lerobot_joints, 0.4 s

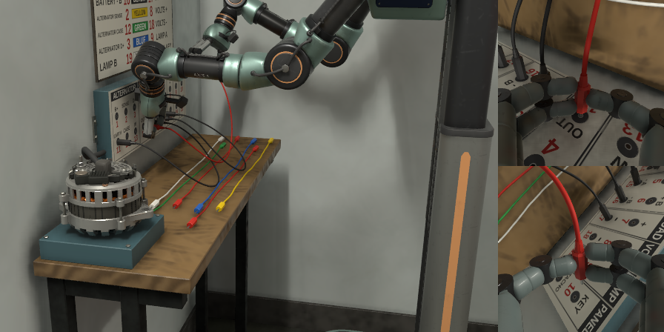R joints 23 14 95 42 -96 -44, 584 -210 237, 30 46 -84, 50 67 55, 7, tips 0 -12 129, 12 11 130, -12 11 130. L joints 32 -6 61 30 -79 -85, 631 51 132, 21 -57 -79, -1 81 -59, 6, tips 0 13 129, 12 -11 130, -12 -11 130. Torso joints 819. Base. Camera 82 1459 501, 20 -93 -30, -98 -22 1
{"right_j1.pos": 22.6, "right_j2.pos": 14.1, "right_j3.pos": 95.4, "right_j4.pos": 41.5, "right_j5.pos": -96.4, "right_j6.pos": -44.0, "right_grip.pos": 5, "right_thumb_x.pos": 0.0, "right_thumb_y.pos": -12.4, "right_thumb_z.pos": 128.8, "right_index_x.pos": 11.5, "right_index_y.pos": 11.3, "right_index_z.pos": 130.3, "right_middle_x.pos": -11.5, "right_middle_y.pos": 11.3, "right_middle_z.pos": 130.1, "left_j1.pos": 31.9, "left_j2.pos": -6.0, "left_j3.pos": 61.1, "left_j4.pos": 29.8, "left_j5.pos": -78.7, "left_j6.pos": -85.4, "left_grip.pos": 5, "left_thumb_x.pos": 0.0, "left_thumb_y.pos": 12.8, "left_thumb_z.pos": 128.6, "left_index_x.pos": 11.5, "left_index_y.pos": -10.9, "left_index_z.pos": 130.0, "left_middle_x.pos": -11.5, "left_middle_y.pos": -10.7, "left_middle_z.pos": 130.4, "t1.pos": 818.6, "forward.pos": 0.0, "left.pos": 0.0, "turn_left.pos": 0.0}

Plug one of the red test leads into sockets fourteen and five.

{"right_j1.pos": 22.7, "right_j2.pos": 14.1, "right_j3.pos": 95.3, "right_j4.pos": 41.5, "right_j5.pos": -96.4, "right_j6.pos": -44.0, "right_grip.pos": 0, "right_thumb_x.pos": 0.0, "right_thumb_y.pos": 3.4, "right_thumb_z.pos": 117.6, "right_index_x.pos": 11.5, "right_index_y.pos": -2.3, "right_index_z.pos": 122.8, "right_middle_x.pos": -11.5, "right_middle_y.pos": -2.6, "right_middle_z.pos": 122.0, "left_j1.pos": 33.0, "left_j2.pos": -5.9, "left_j3.pos": 59.4, "left_j4.pos": 30.0, "left_j5.pos": -78.1, "left_j6.pos": -85.7, "left_grip.pos": 0, "left_thumb_x.pos": 0.0, "left_thumb_y.pos": -2.3, "left_thumb_z.pos": 118.2, "left_index_x.pos": 11.5, "left_index_y.pos": 3.0, "left_index_z.pos": 121.9, "left_middle_x.pos": -11.5, "left_middle_y.pos": 2.9, "left_middle_z.pos": 123.0, "t1.pos": 818.7, "forward.pos": 0.1, "left.pos": -0.1, "turn_left.pos": 0.0}
